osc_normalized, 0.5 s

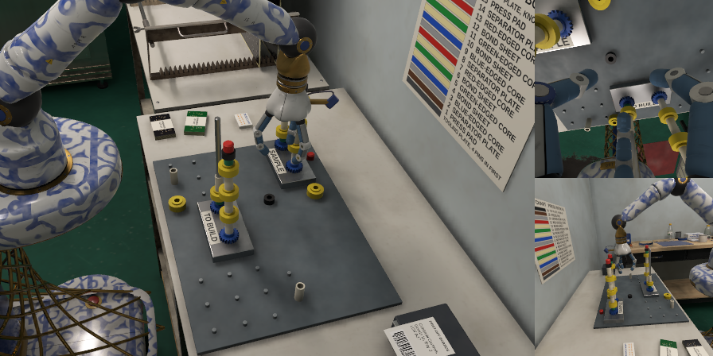R 575 -33 186, -5 -6 -100, -57 -82 8, 63, tips 0 -40 147, 35 20 146, -34 19 147. Base. Camera 313 -898 913, 19 72 -67, 97 -22 4

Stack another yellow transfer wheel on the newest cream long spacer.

[0.475, 0.104, -0.486, 0.069, -0.074, -0.303, 0.10, 0.000, 0.000, 0.000, 0.000, 0.000, 0.000, 0.000, 0.000, 0.000, 0.000, 0.000, 0.000]
